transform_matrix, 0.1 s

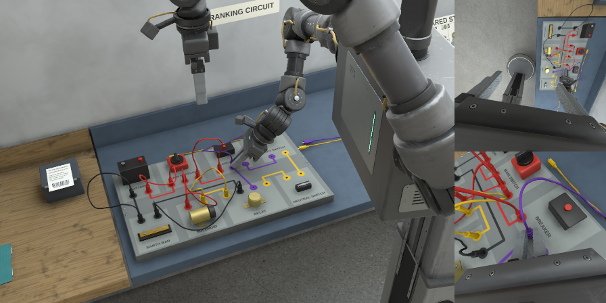R 352 -447 54, 64 -7 -77, -11 -99 -1, 12. L 450 -80 590, 0 0 -100, 0 -100 0, 110. Base. Camera 470 828 1135, -6 -78 -63, -99 12 -5
right matrix: 0.762 -0.111 0.638 0.352 -0.088 -0.994 -0.067 -0.447 0.641 -0.006 -0.767 0.054; gripper: 0.012
left matrix: 1.000 0.004 -0.002 0.450 0.004 -1.000 0.003 -0.080 -0.002 -0.003 -1.000 0.590; gripper: 0.110
base: 0.000 0.000 0.000

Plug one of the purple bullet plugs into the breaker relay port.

right matrix: 0.762 -0.111 0.638 0.352 -0.087 -0.994 -0.068 -0.447 0.642 -0.004 -0.767 0.055; gripper: 0.028
